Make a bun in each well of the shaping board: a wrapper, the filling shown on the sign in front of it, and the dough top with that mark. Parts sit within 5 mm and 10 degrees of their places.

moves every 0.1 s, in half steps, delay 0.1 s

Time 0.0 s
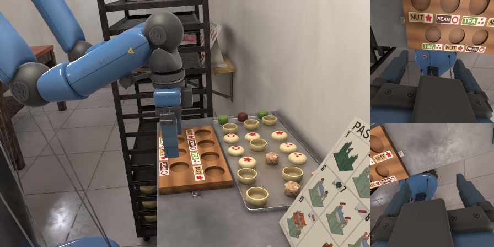C525 R488585400500600500497500400094e413551415 L479593504500600500497500400094e405556523

hold
R498504510
R497510526
R497512542 L502498502
R496510554
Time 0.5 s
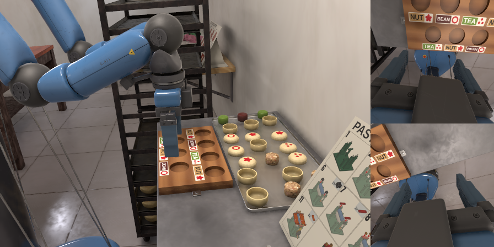C525 R487586403500600500497500400094e412551416 L479593503500600500497500400094e405556523

R496506552 L502500502
R497506538
R497506522
hold
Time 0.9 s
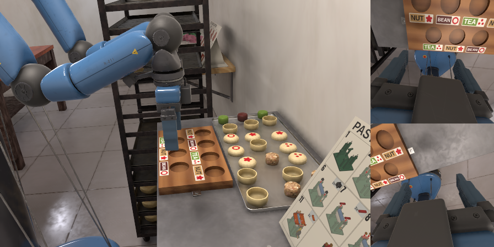C525 R487588413500600500497500400094e411552420 L480593504500600500497500400094e405556523

hold
L500498500
hold
hold
L500500500
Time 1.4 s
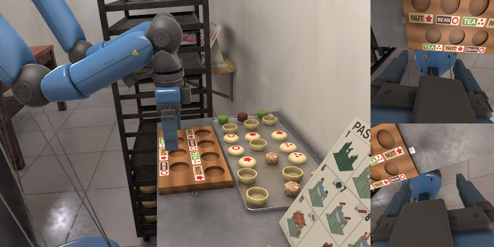C525 R487588414500600500497500400094e411553420 L480593504500600500497500400094e405556523

B502500500
B505500501
B509499502
B513499503
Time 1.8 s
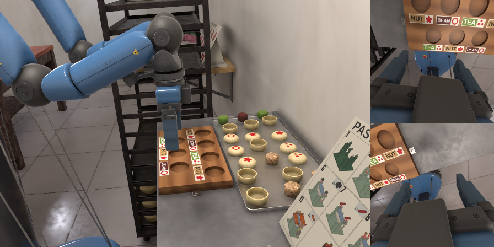C525 R487588414500600500497500400094e412553420 L480593504500600500497500400094e406556523

B517499503
B520499504
B522499505
B524499505
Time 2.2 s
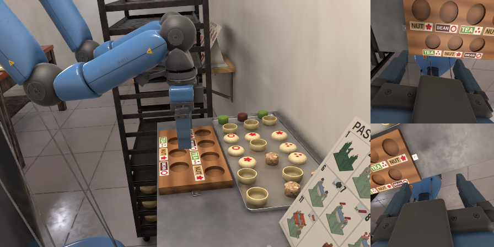C525 R495588414500600500498500400094e419553420 L487593505500600500498500400094e413556523

B527499505
B529499506
B531499506
B533498506
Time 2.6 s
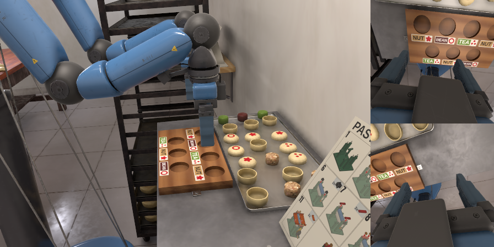C525 R508588416500600500499500400094e432553420 L498593506500600500499500400094e424556523

B534498507
B534498508
B535499507
B535498507
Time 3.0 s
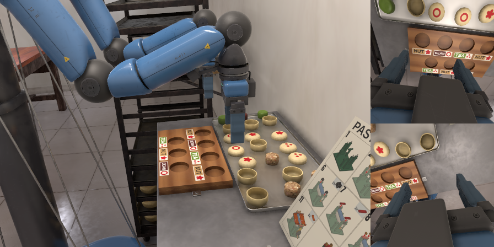C525 R524588418500600500502500400094e448553421 L513593508500600500502500400094e438556523

B535498507
B534498507
B533499506
B532499506
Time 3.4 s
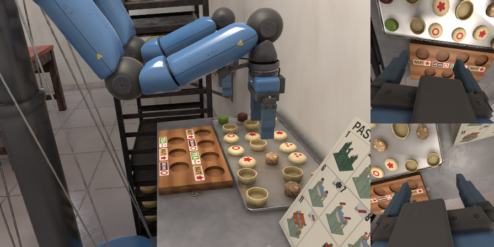C525 R541588421500600500504500400094e464553422 L528593510500600500504500400094e452556524

B530499506
B527499506
B525499505
B522499505
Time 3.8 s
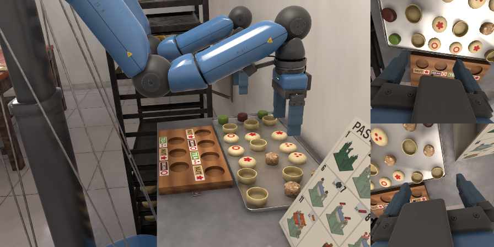C525 R556588424500600500506500400094e479553423 L541593513500600500505500400094e465556525

B520499504
R498498500 B517499503
B514499503
B510499502
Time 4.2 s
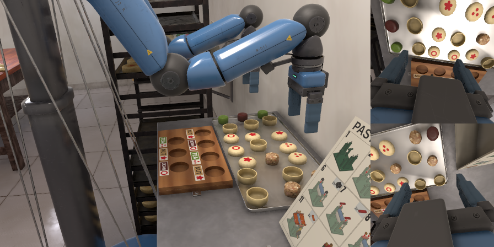C525 R565588425500600500507500400094e488552424 L549593515500600500507500400094e473556526

B506499501
hold
hold
hold
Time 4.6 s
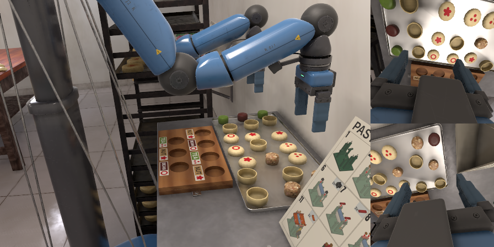C525 R569588426500600500507500400094e492552424 L552593515500600500507500400094e476556526

R498506500e500506500 L498506500e500506500
R500522500e500520500 L500522500e500520500
R502538500e500534500 L502538500e500534500
R502548500e498542500 L502548500e498540500
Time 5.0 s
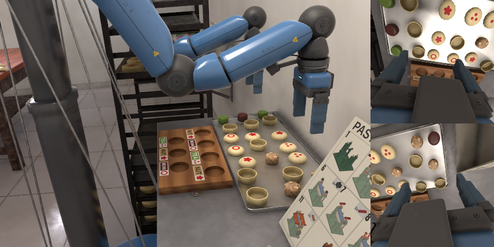C525 R568590426500600500507500400094e491554424 L551595515500600500507500400094e475558526

R500548500e498542500 L500548500e498542500
R498542500e500542500 L500542500e500542500
R498538500e500542500 L498538500e500542500
R500536500e502540500 L498538500e500540500
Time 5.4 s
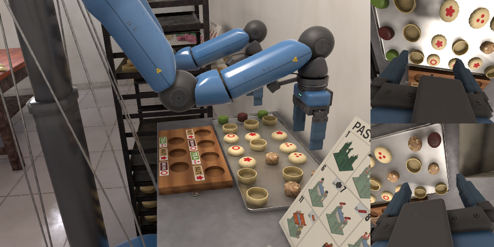C525 R568601426500600500507500400094e491564424 L552606515500600500507500400094e475567526

R500538500e502540500 L500538500e500540500
R500532500e502540500 L502532500e502540500
R500516500e504528500 L500516500e504528500
hold
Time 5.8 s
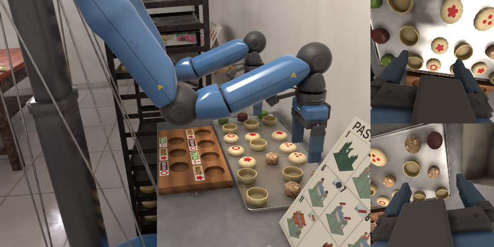C525 R568609426500600500507500400094e491573424 L552614515500600500507500400094e475576526

hold
hold
hold
R498518514500500500471 L502512514500500500471
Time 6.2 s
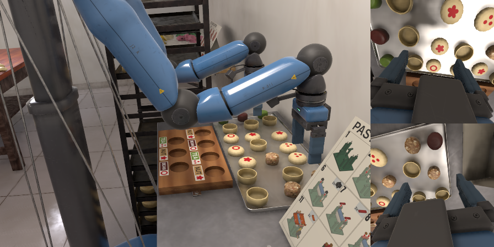C525 R568609426500600500507500400094e492574424 L552614515500600500507500400094e476578526

R497536530 L503526530
R497552544 L503538546
R496560554 L502546556
R494562554 L502548554
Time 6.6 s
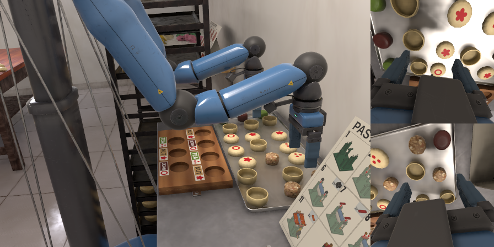C525 R568616431500600500507500400094e490575426 L552619521500600500507500400082e475578528

R495556546 L503542546
R495542532 L501532534
R497528520 L501522522
R500514510 L500510510
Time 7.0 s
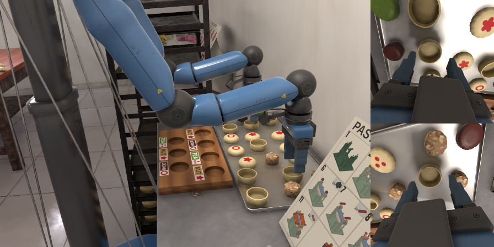C525 R567628442500600500507500400065e488576429 L553629531500600500507500400065e473579531

hold
hold
hold
L500500500
R500502498500500500497 L500502500500500500497
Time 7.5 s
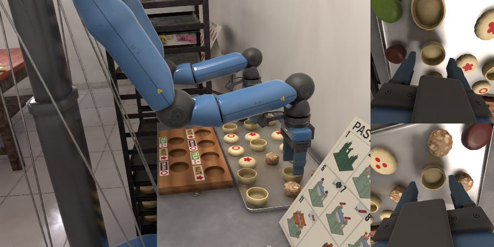C525 R567630443500600500507500400065e488576430 L553630532500600500507500400065e473579531

R500512498 L502512500
R500522498 L502522498
R500526498 L500524498
R500522498 L500522500500500500497
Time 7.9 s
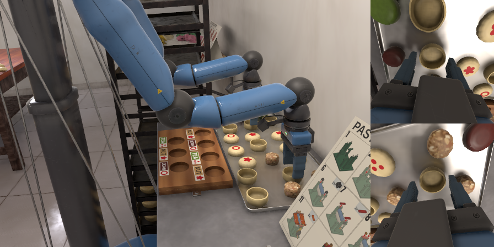C525 R567633443500600500507500400065e488576430 L553633532500600500507500400062e473579531

R500514500500500500497 L500516500
R500508500 L500508500
hold
hold
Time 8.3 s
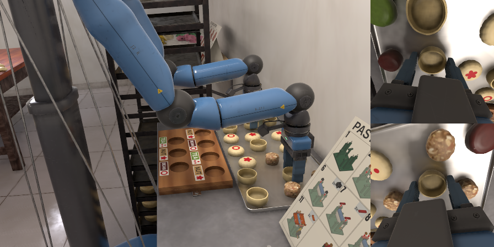C525 R567637442500600500507500400059e488575430 L553636532500600500507500400059e473579531

R500500500500500500497 L500500500500500498497
hold
R500498500500500500497 L500500500500500500497
hold
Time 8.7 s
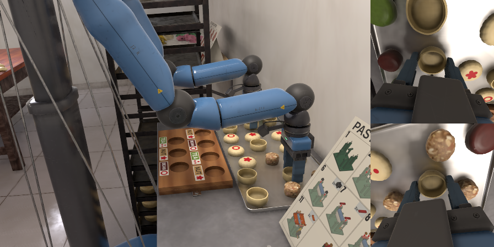C525 R567637442500600500507500400055e488575430 L553636532500600500507500400055e473579531

R500496500 L500496500
R500484500500500500497 L500484500500500500497
R494470502 L496468500
R472462503 L478456493
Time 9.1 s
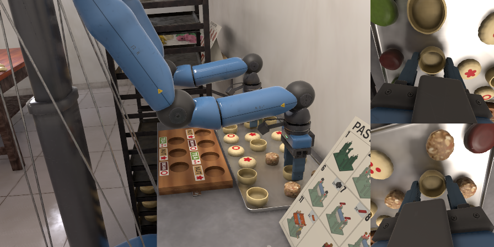C525 R567634442500600500507500400052e488575430 L553634532500600500507500400052e473579531

R444460506500500500497 L454454487500500500497
R416468509 L429466478
R400476513 L413482473
R394486513500500500497 L407492469500500500497
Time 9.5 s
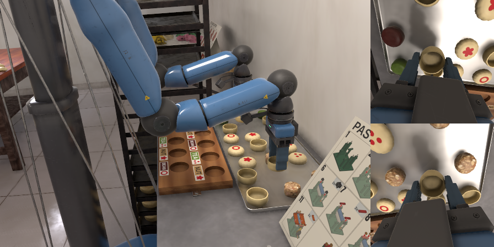C525 R553627444500600500507500400050e478580429 L542626529501600500507500400050e465582530

R391494515 L405496469
R391500515 L407500471
R394502513 L409502471
R402502511500500502497 L415502473500500502497
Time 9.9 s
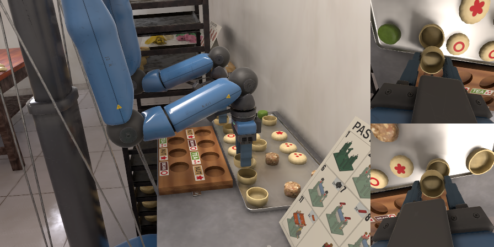C525 R529625447501600500507500400049e457585426 L521625522501600500507500400049e446585530

R414502511 L425500476
R434502510 L443502480
R458504505 L464504487
R480504501 L484504495
